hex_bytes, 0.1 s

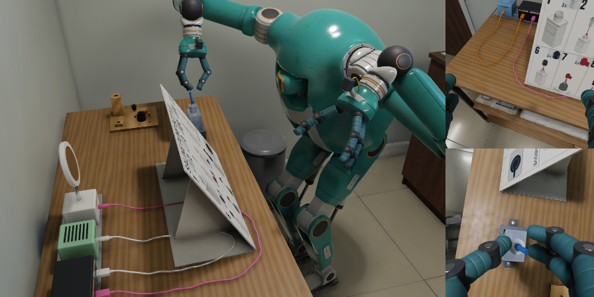R -102 551 1216, 1 89 -46, -92 -18 -36, 16, tips 0 -17 146, 12 16 147, -12 16 147. L 203 486 759, -68 61 -41, -50 3 87, 126, tips 0 75 145, 12 -74 147, -12 -74 147. Base. Camera 1542, -1 55 84, 100 2 0

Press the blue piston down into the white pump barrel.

8008057FD83C77A755DDD800800800800800800800800800800800800800800800000800800800800800800800800800800800800
